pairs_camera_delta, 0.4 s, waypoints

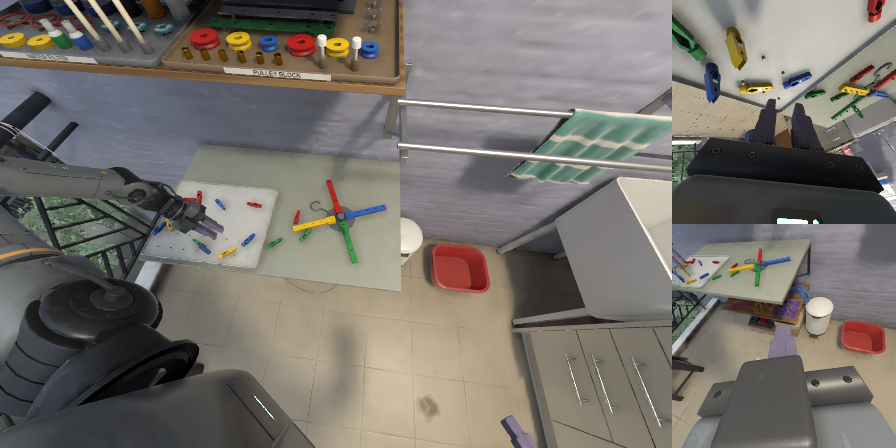R 348 400 445, -27 -57 77, 95 -27 14, 0. L -414 26 776, 54 51 67, 77 -63 -14, 24. Base. Camera 808, 0 -45 -89

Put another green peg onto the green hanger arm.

R: position x=+0 y=+0 z=+0 | L: position x=-104 y=+17 z=+24 rotation rx=-18.2 ry=-21.4 rz=-12.5 | base forward=+0 left=+0 turn_left=+0.0
